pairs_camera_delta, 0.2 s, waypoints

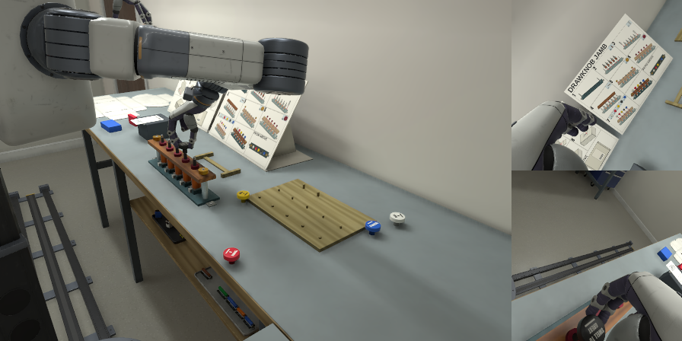R -206 -78 1057, -1 91 41, -91 -18 38, 27, tips 16 26 124, 25 68 125, 6 68 125, -10 43 56, -22 42 51. L -433 -499 1269, 0 91 42, -99 6 -12, 96, tips 15 12 123, 21 -106 124, 4 -106 125, -13 -107 122, -28 -104 102. Base. Camera 509, -1 -91 -42

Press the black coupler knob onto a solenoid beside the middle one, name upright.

R: position x=+0 y=+5 z=+2 rotation rx=+0.0 ry=-0.5 rz=-0.2 grip=-15 thumb thumb_x=+6 thumb_y=+40 thumb_z=-19 index index_x=-4 index_y=-23 index_z=-8 middle middle_x=-1 middle_y=-20 middle_z=-8 ring ring_x=+0 ring_y=+0 ring_z=+0 little little_x=+1 little_y=+0 little_z=+1 | L: position x=+0 y=+0 z=+0
